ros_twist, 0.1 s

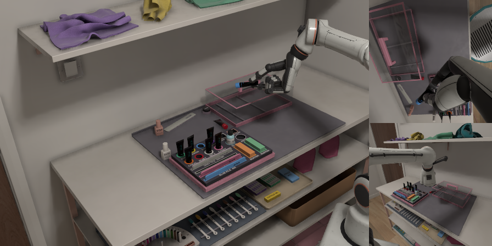R 562 -241 228, 90 26 -34, -32 -13 -94, 0, tips 21 56 176, 23 78 177, 9 63 92, -14 58 81, -31 59 74. Base. Camera 47 1097 931, 45 -72 -52, -86 -51 -5

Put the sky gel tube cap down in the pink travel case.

twist: {linear: {x: -0.097, y: 0.155, z: 0.008}, angular: {x: -0.40, y: 0.50, z: 1.21}}
gripper: {position: 0.000}
thumb: {thumb_x: 0.000, thumb_y: 0.000, thumb_z: 0.000}
index: {index_x: 0.000, index_y: 0.000, index_z: 0.000}
middle: {middle_x: 0.000, middle_y: 0.000, middle_z: 0.000}
ring: {ring_x: 0.000, ring_y: 0.000, ring_z: 0.000}
little: {little_x: 0.000, little_y: 0.000, little_z: 0.000}
cmd_vel: {linear: {x: 0.000, y: 0.000}, angular: {z: 0.00}}
